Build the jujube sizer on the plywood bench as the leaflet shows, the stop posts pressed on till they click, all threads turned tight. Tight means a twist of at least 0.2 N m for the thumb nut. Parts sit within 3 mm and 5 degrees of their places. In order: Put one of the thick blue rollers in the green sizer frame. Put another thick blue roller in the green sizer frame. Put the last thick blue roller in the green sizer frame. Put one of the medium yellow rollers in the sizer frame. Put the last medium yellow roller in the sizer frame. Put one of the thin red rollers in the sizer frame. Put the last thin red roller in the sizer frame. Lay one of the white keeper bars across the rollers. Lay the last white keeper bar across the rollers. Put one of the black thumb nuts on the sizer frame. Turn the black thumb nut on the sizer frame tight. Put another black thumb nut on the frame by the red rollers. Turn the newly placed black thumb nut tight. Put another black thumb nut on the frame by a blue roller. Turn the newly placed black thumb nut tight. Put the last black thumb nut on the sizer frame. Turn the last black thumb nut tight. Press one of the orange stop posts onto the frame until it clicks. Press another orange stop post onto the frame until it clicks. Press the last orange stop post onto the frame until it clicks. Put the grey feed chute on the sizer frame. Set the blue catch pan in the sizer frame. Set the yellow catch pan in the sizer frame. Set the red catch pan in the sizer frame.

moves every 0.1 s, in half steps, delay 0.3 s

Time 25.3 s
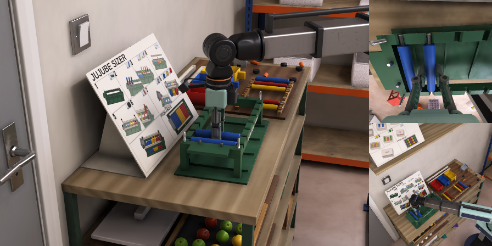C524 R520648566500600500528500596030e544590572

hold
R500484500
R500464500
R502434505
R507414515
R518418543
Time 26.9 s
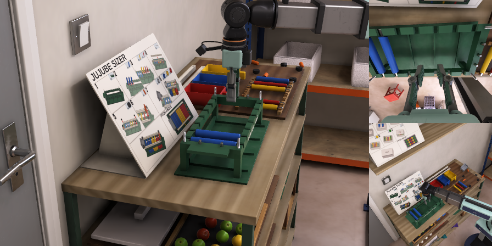C524 R534632602500600499529501596032e559577603

R556502636
R555504635
R555508635
R555512635
R555516635503502499500
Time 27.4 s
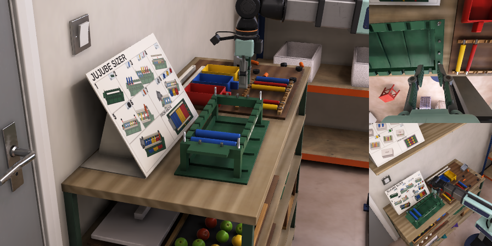C524 R545632628500600499529501596032e570577625

R555522633
R555526633
R555528633
R555528633
R555528633
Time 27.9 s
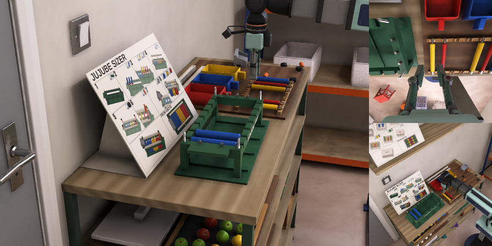C524 R556635655500600500530500595032e580580647

R555528633500502500500
R555528633
R555528633
R555528633
R554528631
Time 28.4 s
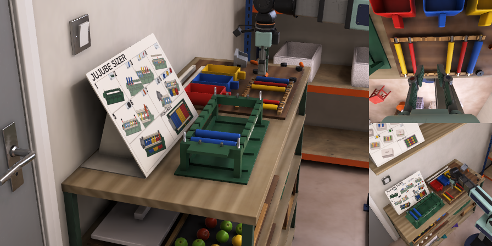C524 R568642683500600499531501595032e588585669

R547530620
R541532603
R531534573
R519536546
R511536523
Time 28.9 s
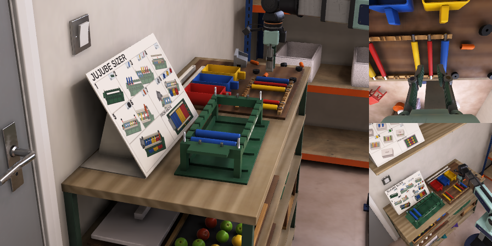C524 R577647705500600499531501595032e596589690

R505530510
R500520504
hold
hold
hold
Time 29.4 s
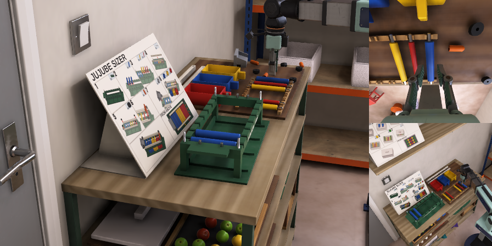C524 R579653711500600500531501595032e598595695

hold
R501508498
R501516498500502500500
R501528498
R501536498
R501536498
R501530498
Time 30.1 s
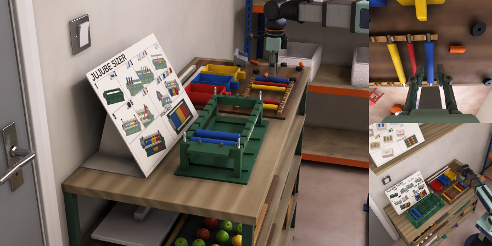C524 R579655711500600500531500595032e598597695

R501520498
hold
hold
R500502500500500500468
R500500500
